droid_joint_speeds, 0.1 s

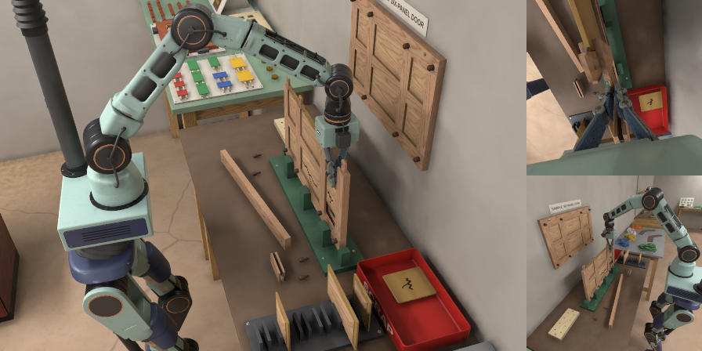R joints -6 38 -22 84 13 61 -111, 584 -86 1031, 0 -2 -100, 100 6 -1, 4. Torso joints 409. Base. Camera 199 -1180 1953, 14 77 -62, 98 -21 -5

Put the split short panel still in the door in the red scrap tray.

[0.01, -0.25, -0.01, -0.34, -0.13, 0.57, 0.09, 1.00, 0.000, 0.000, 0.000, 0.00]
